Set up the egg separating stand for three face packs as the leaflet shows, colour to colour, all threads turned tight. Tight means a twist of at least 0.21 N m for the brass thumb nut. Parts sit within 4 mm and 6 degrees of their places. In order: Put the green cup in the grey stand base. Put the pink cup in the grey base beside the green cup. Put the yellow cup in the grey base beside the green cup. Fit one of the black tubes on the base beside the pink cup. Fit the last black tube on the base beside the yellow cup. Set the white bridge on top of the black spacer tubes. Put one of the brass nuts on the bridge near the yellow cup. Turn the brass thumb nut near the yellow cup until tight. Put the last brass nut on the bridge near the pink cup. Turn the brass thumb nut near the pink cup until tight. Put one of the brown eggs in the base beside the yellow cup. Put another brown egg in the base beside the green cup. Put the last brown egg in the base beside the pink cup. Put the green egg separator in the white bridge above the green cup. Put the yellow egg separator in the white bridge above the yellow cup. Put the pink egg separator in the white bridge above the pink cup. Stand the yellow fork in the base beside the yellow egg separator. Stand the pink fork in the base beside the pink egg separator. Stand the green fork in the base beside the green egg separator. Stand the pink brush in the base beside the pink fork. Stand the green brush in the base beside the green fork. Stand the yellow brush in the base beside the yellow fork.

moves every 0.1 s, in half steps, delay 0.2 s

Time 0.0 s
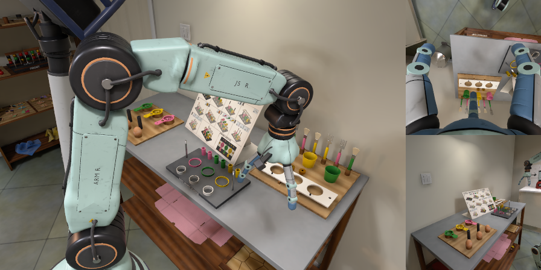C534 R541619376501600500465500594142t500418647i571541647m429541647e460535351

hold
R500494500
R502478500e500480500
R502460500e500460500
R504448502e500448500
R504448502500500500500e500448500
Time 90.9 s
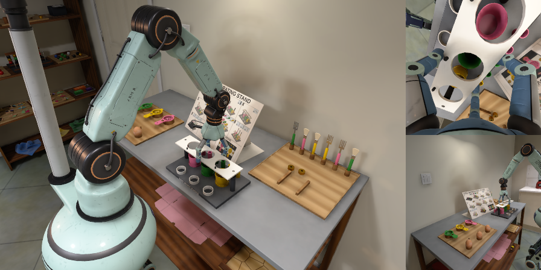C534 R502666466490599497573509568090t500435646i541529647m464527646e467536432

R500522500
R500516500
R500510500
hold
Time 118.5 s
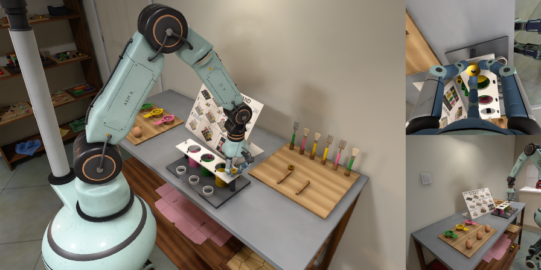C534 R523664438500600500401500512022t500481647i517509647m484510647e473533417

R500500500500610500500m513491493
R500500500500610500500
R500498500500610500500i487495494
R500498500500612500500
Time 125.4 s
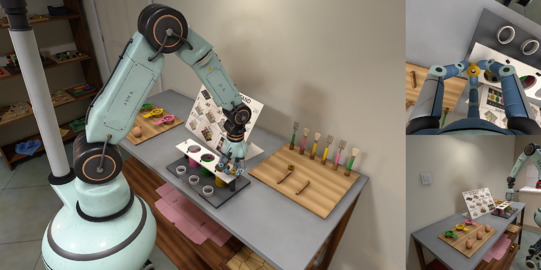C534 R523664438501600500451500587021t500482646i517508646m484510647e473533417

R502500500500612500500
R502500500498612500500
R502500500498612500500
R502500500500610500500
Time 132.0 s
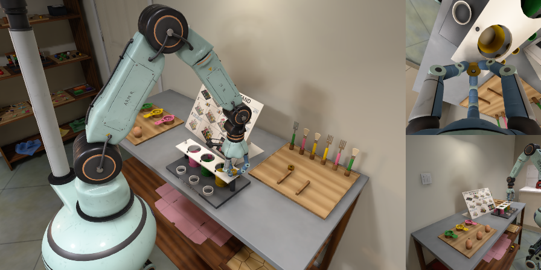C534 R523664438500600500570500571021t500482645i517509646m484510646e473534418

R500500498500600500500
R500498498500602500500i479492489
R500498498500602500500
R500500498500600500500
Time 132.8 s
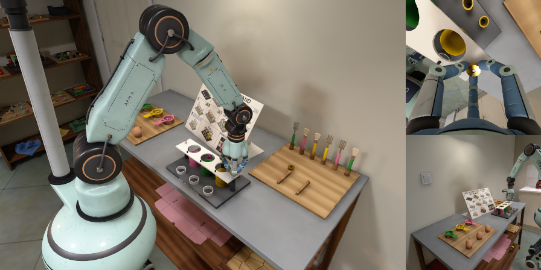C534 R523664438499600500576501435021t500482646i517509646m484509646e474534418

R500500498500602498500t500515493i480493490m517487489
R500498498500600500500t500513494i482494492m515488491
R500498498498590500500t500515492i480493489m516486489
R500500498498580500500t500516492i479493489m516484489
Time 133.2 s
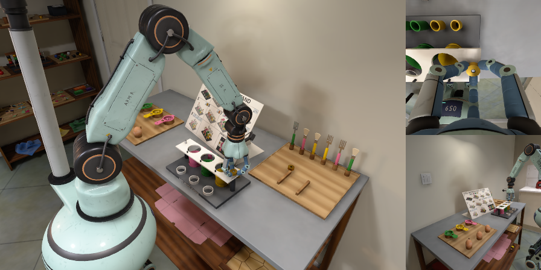C534 R523664438500600500512501401021t500482646i517508646m484510646e474534418

R500500500500572500500
R500498500500566500500t500516492m514482488
R502498498500558500500
R502500498500550500500i479495490m513480489
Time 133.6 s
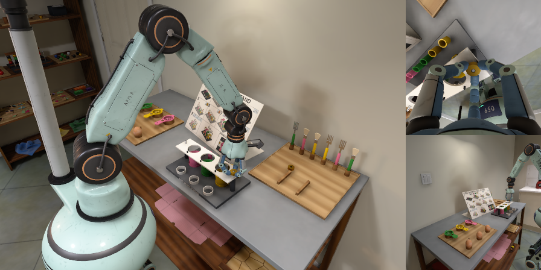C534 R523665438500600501453500412020t500482646i517508646m486512645e474534417

R502498498500530500500
Ri477498490m511477489
Rt500517491i478500490m511475487
R498500502498502500500i480501491m512474487
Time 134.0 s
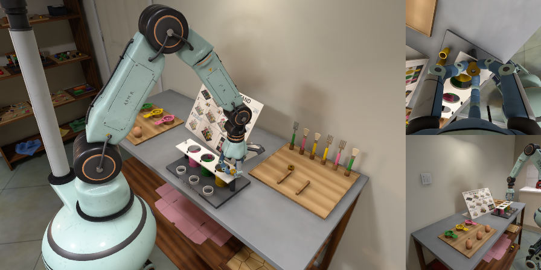C534 R523664438500600501426501433021t500481646i517505645m487514646e474534417

hold
Ri481501491
Rt500512494i487496494m515488491
Rt500504498i495500498m506497497
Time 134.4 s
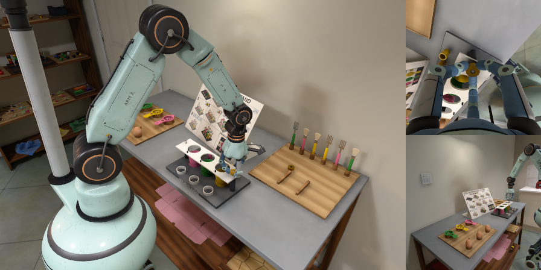C534 R524665438500600500425500434020t500482645i515506645m481506646e474534417

R498498502500496500500t500499500i501500500m501503500
R498498502502466500500t500497500i502502500m499504500
R498500500502432500500t500496500i502502500m498503500
R500500500500418500500
R500500500500420500500t500499500
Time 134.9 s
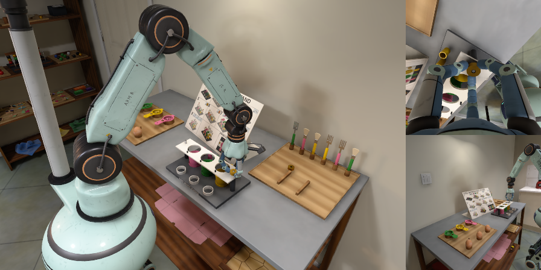C534 R523664438500600501433500426024t500480646i518507646m480508646e474534417

R500500500500448500500
R500500500
Ri501500500m500501500
Rt500503501i496500501m505500500
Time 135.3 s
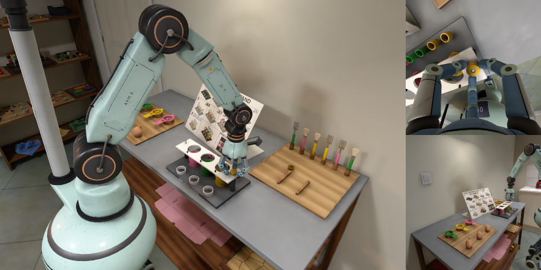C534 R523664438500600500479500402029t500477646i519509646m479510646e474534417

hold
Rt500503501
Rt500505500i500502500
Rt500501499i497500499
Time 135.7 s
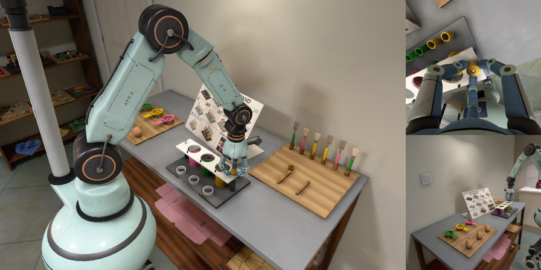C534 R523664438500600500479500402025t500479646i518509647m481510646e474534418

Rt500507497i489495495m510495496
Rt500512494i481490490m517490491
Ri483491491m516491492
R500500500500504500500
R500500500500530500500
R500500500500558500500i484493492
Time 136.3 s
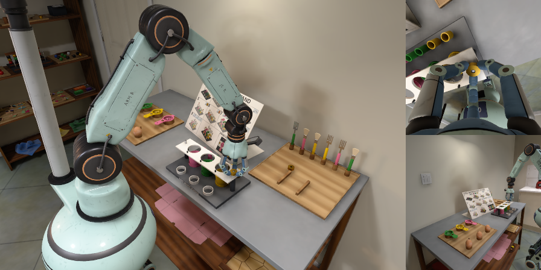C534 R523664438500600500479500402021t500482646i516508646m483510646e474534418

R500500500500568500500i483494492m514490492
R500500500500564500500t500512494i479495490m514487490
R500500500500558500500t500514493i476496488m515483489
R500500500500552500500t500516492i474496487m515480488
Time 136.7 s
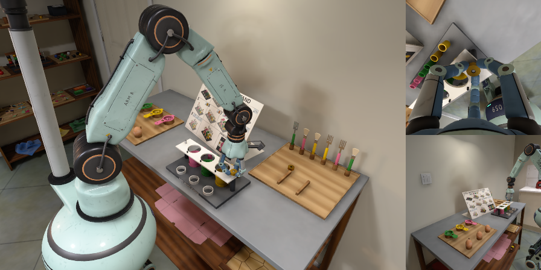C534 R523664438500600501443500418021t500482646i518504646m486514646e474534418

R500500500500532500500i474497487m513477488
R498498502i476500489m512475488
Rm512474488
Ri476502489m511473488
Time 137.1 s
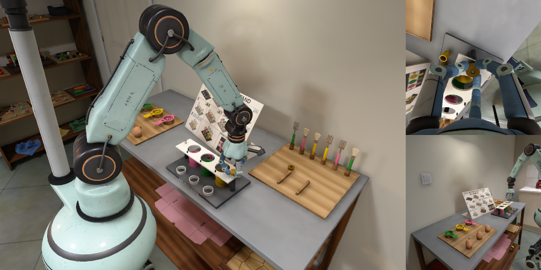C534 R524665437500600501421501438020t500482646i516502645m488516645e474534417

Rt500512494i483498492m511480491
Rt500504498i494500498m504494498
Rt500499500i501500500m499501500
Rt500497500i502502500m497501500
Rt500496500i503503500m496501500
hold
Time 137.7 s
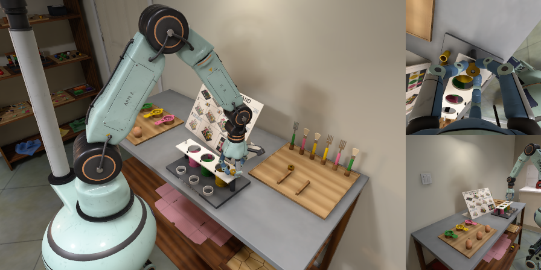C534 R523664438500600501421501439023t500480646i518502646m488518646e474534417

Rt500499500
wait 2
Rt500499500i501504500m497497500
Ri501505501m496496501
Ri501505501m496496501
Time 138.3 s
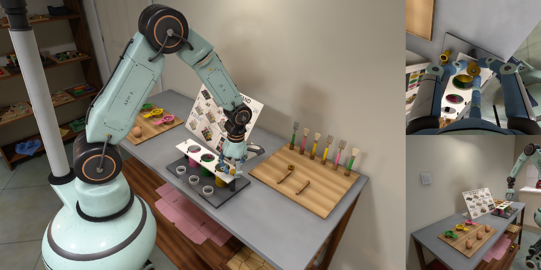C534 R523664438500600501421501438029t500477646i520505646m484518646e474534417

Ri500504501m497497501
Rt500499500
Rm499499500
R500500498500494500500
R498500498500462500500
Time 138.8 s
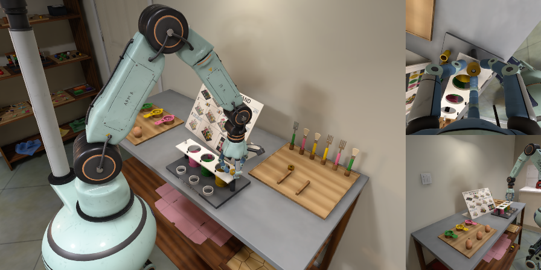C534 R523664438500600501421501438032t500476646i521511647m479513647e474534417

R500500500500428500500
R500500500500410500500
R500500500500406500500
R500500500500406500500
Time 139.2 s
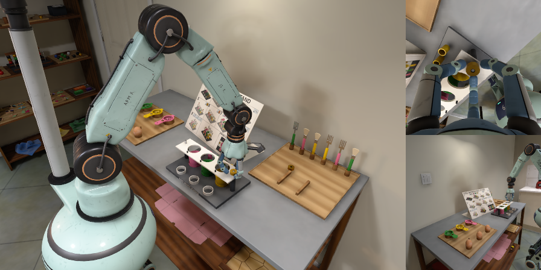C534 R523664438500600501441501419032t500476646i521512647m479513647e474534417

R500500500500406500500
R500500500500408502500
R500500500500406502500
R500500500500406500500
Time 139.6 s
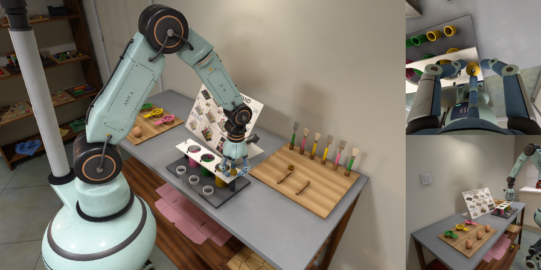C534 R523664438500600500506500400032t500476646i521512647m479513647e474534418

R500500500502412500500
R500500500502446500500
R500500500500482500500
hold
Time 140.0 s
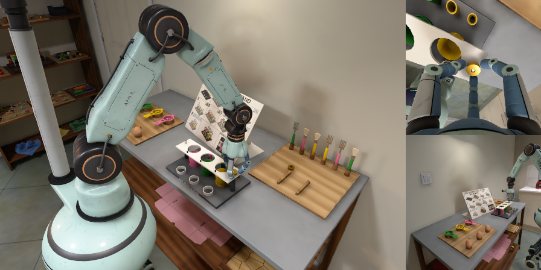C534 R523664438499600500568500427032t500476646i521512647m479513647e474534418

R500500500500500500500t500504501i495497500m504497500
hold
Rt500505500i495497500m504497500
Ri499499500m505497500
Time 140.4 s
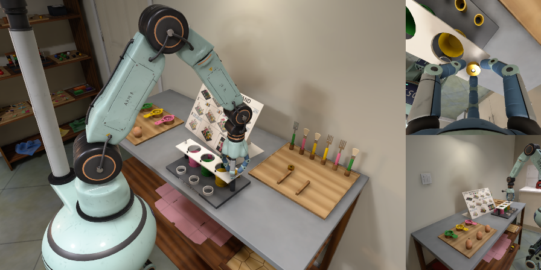C534 R523664438500600500574500433031t500476646i520511647m480512647e474534418

Rt500501499m505497500
Rt500506498i492496497m506497497
Rt500515493i481489489m516491490
Rt500520491i476486485m521488486
R500500500500504500500t500518491
R500500500500522500500
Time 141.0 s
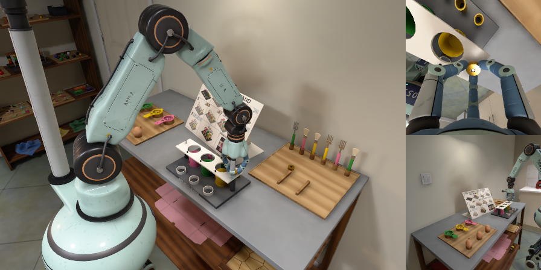C534 R523664438500600500574500433022t500480647i517509647m484509647e474534418

R500500500500544500500t500520490i474486483m523487485
R500498500500550500500t500522488i471485480m525485482
R500498500500548500500t500524487i468485478m526482480
R500498500500544500500i468487478m525480479
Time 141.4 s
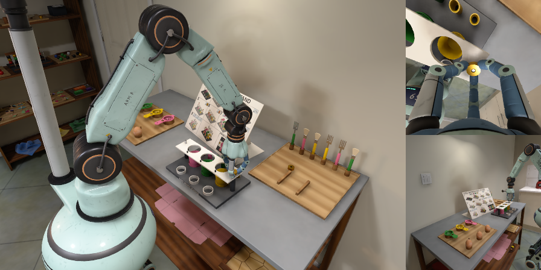C534 R523664438500600500562500422020t500481646i517507647m486510646e474534418

R500498500498538500500i467490479m524478480
R500498498498522500500i466492479m523476480
R500498498500508500500
Ri465495479m521474480
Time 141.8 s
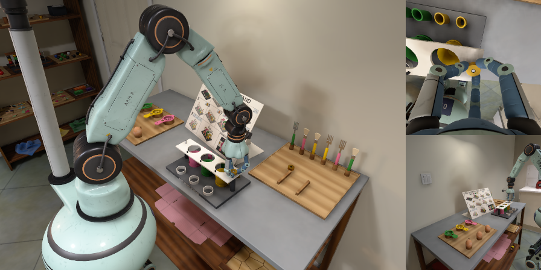C534 R523665438499600500534500406019t500482646i518503646m489513645e474534418

hold
R500498498500502500500i464496479m521473480
R500498498500510500500t501522487i464497478m520472479
R500498498500518500500
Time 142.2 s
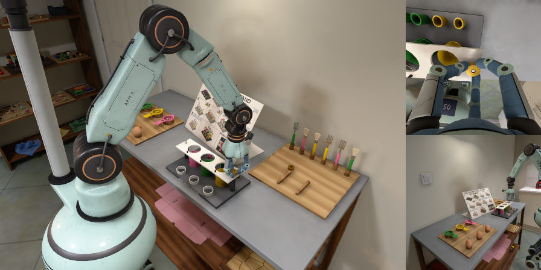C534 R523665438499600500531500405019t500482646i518503646m488513645e474534418

R500498498500522500500t501522487i463498478m520470479
R498498498500520500500t501522487i463500479
R498498498498514500500t501522488m519469479
hold
